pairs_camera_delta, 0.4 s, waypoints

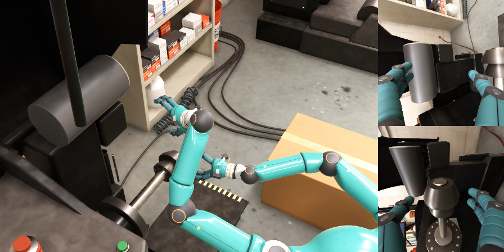R 10 147 1627, -94 -16 31, 9 75 65, 107, tips 0 -63 145, 12 61 147, -12 61 147. L -81 -34 1462, -52 -8 85, 34 89 29, 110, tips 0 64 146, 12 -63 147, -12 -63 147. Camera 1925, -3 -73 -69

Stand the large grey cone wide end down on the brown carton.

R: position x=-54 y=-9 z=+20 rotation rx=+0.0 ry=+0.1 rz=+0.1 grip=-11 thumb thumb_x=+0 thumb_y=+7 thumb_z=+0 index index_x=+0 index_y=-6 index_z=+0 middle middle_x=+0 middle_y=-6 middle_z=+0 | L: position x=+0 y=+0 z=+0 grip=-1 thumb thumb_x=+0 thumb_y=+0 thumb_z=+0 index index_x=+0 index_y=+1 index_z=+0 middle middle_x=+0 middle_y=+0 middle_z=+0
